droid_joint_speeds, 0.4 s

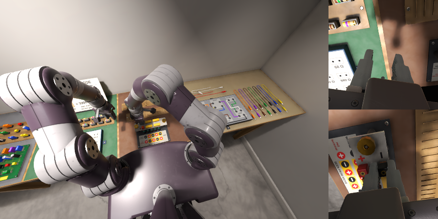R joints -42 20 31 96 0 33 -48, 338 62 105, -1 -1 -100, 100 1 -1, 15. L joints 9 14 26 107 0 33 -28, 398 245 135, -1 0 -100, -33 -94 0, 33. Torso joints 743. Base. Camera 9 -13 754, 51 -11 -85, -22 -98 0

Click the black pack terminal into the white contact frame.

[0.00, -0.01, 0.00, 0.01, 0.00, 0.00, 0.00, 1.00, 0.00, 0.00, 0.00, 0.00, 0.00, 0.00, 0.00, 0.65, 0.000, 0.000, 0.000, 0.000]
